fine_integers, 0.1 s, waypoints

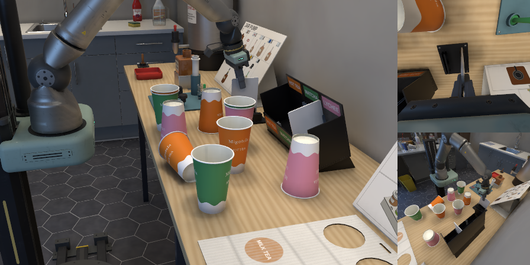R 651 85 120, 26 0 -97, 0 100 0, 3. Camera 180 -1163 502, 23 89 -39, 97 -25 0
65053,8526,12029,-24,28805,-3,324

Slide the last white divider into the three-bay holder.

65048,9592,15129,-16,28791,46,0
